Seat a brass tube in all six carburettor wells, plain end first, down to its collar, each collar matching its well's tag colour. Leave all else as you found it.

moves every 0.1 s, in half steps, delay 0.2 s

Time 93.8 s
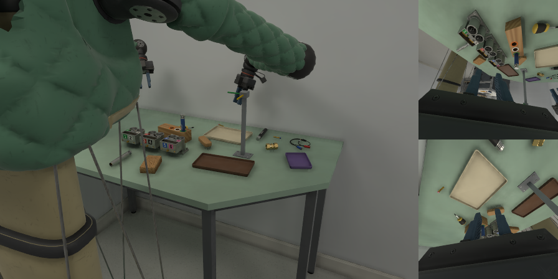C523 R531621629464592486536500407031e565548511 L419602641520575438595500531030e311556592

R600544489499548510500e494524487
R600546489502548511500
R597544489502546511500
R600546487502548511500
R595546490503548512500
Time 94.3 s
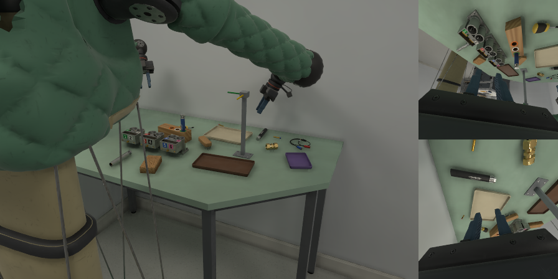C523 R560633628452587505489500401031e569554501 L419602641520575438595500531030e311556592

R592552489505550511500
R572562490506548510500
R550568492505544508500e469534515
R523560495505528504500
R511544498503514501500
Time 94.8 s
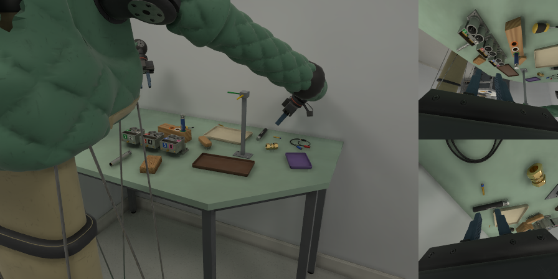C523 R581649626450582528450499413031e568562496 L419602641520575438595500531030e311556592

R499524498
hold
hold
hold
hold
